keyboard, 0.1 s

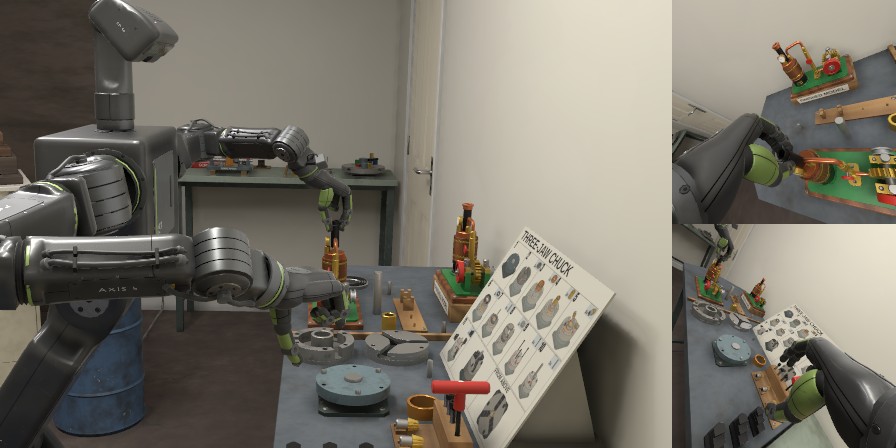R -17 345 908, 27 91 31, 59 -41 69, 66, tips 15 6 124, 24 87 125, 7 87 125, -10 40 66, -21 39 59. L 7 355 1652, 3 100 4, -85 4 -52, 11, tips 15 -33 124, 23 -61 125, 6 -58 126, -10 -43 56, -22 -42 51. Base. Camera 546, 1 21 98, 100 -3 0

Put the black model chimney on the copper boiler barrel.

R> x1 L> f4 x11
